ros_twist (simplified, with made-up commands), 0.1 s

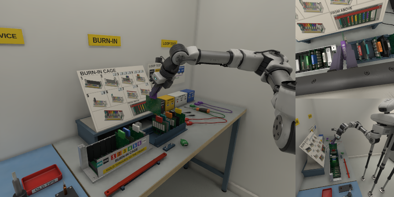R 766 -63 1113, 58 -1 -81, -2 -100 0, 9. Base. Camera 272 482 1311, 67 -68 -29, -71 -70 1

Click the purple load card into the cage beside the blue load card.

twist: {linear: {x: 0.004, y: 0.240, z: -0.005}, angular: {x: 0.00, y: 0.00, z: 0.00}}
gripper: {position: 0.000}
cmd_vel: {linear: {x: 0.000, y: 0.000}, angular: {z: 0.00}}
